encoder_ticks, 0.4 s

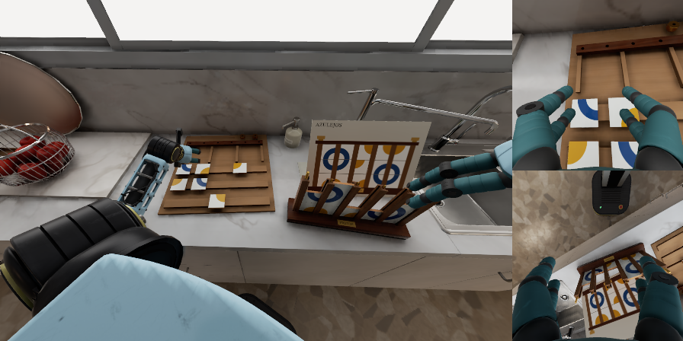R joints -37 135 68 110 -51 94 150, 380 -158 1307, 0 0 -100, 0 100 0, 112, tips 19 -66 131, 19 66 131, -19 66 131, -19 -66 131. L joints -19 32 33 116 21 -74 108, 416 562 1024, 51 42 -75, 52 -85 -11, 66, tips 18 41 131, 19 -41 131, -19 -41 131, -19 41 131. Torso joints 834. Base. Head 32 49. Camera 119 42 1532, 56 34 -75, 52 -85 0
1624,3589,2823,3303,1473,3122,3755,112,19,-66,131,19,66,131,-19,66,131,-19,-66,131,1827,2414,2427,3372,2290,1211,3271,66,18,41,131,19,-41,131,-19,-41,131,-19,41,131,834,0,0,2048,2407,2602

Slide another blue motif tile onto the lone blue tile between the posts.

1623,3590,2823,3302,1473,3122,3754,112,19,-66,131,19,66,131,-19,66,131,-19,-66,131,1827,2419,2503,3284,2406,1233,3214,66,18,41,131,19,-42,131,-19,-41,131,-19,41,131,834,0,0,2048,2406,2602
